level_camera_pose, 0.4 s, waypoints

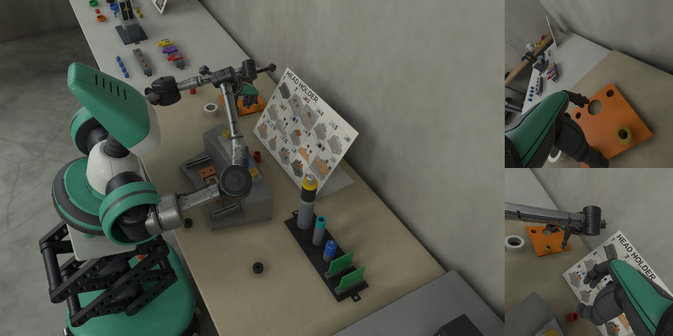R -43 946 1150, -1 100 0, 60 1 80, 36, tips 15 21 124, 24 72 125, 6 72 125, -10 40 66, -22 39 60. L -39 1094 1420, 0 100 1, 36 1 -93, 96, tips 15 12 123, 24 -106 124, 6 -106 125, -10 -41 66, -21 -39 59. Base. Camera 1168, 0 74 67, 100 1 0
R489737538499600500560501580036t500500500i500500500m500500500r500500500l500500500 L490774605500600501536501407096t500500500i500500500m500500500r500500500l500500500 B500500500

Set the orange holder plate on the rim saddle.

Rm500501500r500500499l501500499 L490787605500600501535501406096m499500500l500499499
